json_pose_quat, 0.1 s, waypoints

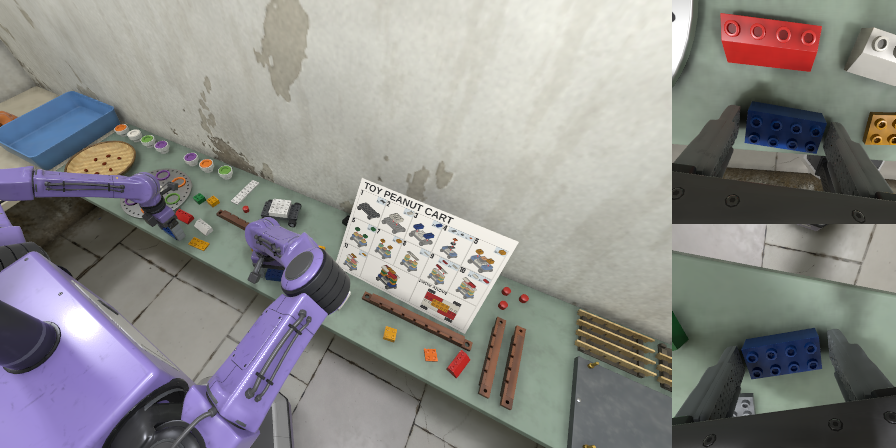R 462 14 20, 0 0 -100, -46 89 0, 78. L 388 416 19, 0 0 -100, 3 -100 0, 78. Base. Camera 175 -413 896, 50 35 -79, 57 -82 0
{"right": {"position": [0.462, 0.014, 0.020], "rotation": [0.000, -0.235, 0.972, 0.001], "gripper": 0.078}, "left": {"position": [0.388, 0.416, 0.019], "rotation": [0.001, 1.000, 0.013, 0.001], "gripper": 0.078}, "base": [0.000, 0.000, 0.000]}

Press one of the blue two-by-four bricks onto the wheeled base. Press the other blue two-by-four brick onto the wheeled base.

{"right": {"rotation": [0.000, -0.233, 0.972, 0.002]}, "left": {"rotation": [0.003, 1.000, 0.018, 0.000]}}
